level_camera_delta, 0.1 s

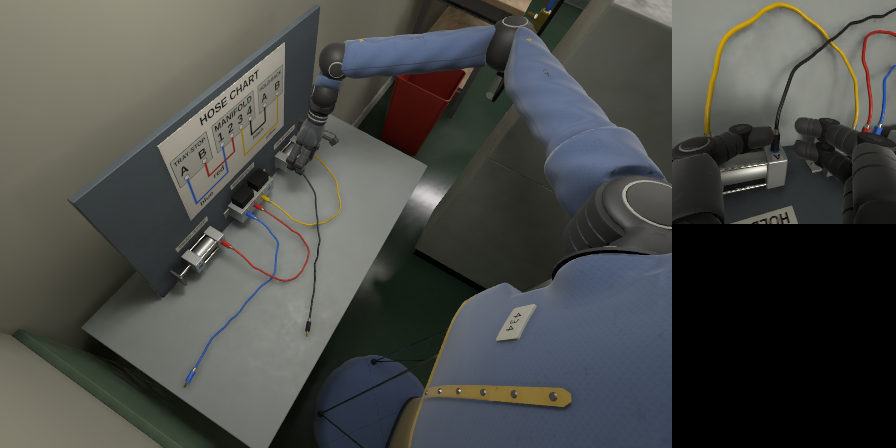R 16 907 725, -19 95 -25, -44 -31 -84, 23, tips 0 -23 159, 15 21 160, -15 22 160. Base. Camera 1011, 13 86 49, 99 -15 0

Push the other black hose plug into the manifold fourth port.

R509494461513490505499t500501500i500500500m500499500
